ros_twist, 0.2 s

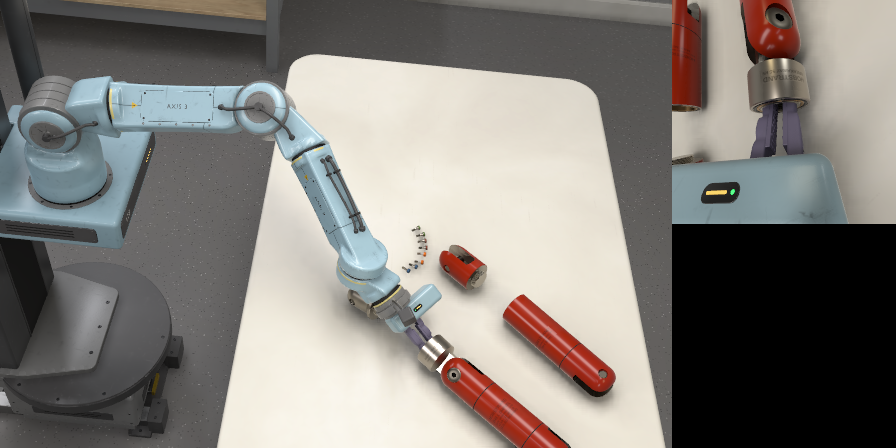R 795 -311 32, 69 -48 -54, -68 -69 -24, 7. Base. Camera 627 -1206 1317, -1 67 -74, 99 8 6

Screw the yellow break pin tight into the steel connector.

twist: {linear: {x: 0.004, y: 0.001, z: -0.003}, angular: {x: 0.98, y: -0.98, z: -0.06}}
gripper: {position: 0.004}
cmd_vel: {linear: {x: 0.000, y: 0.000}, angular: {z: 0.00}}
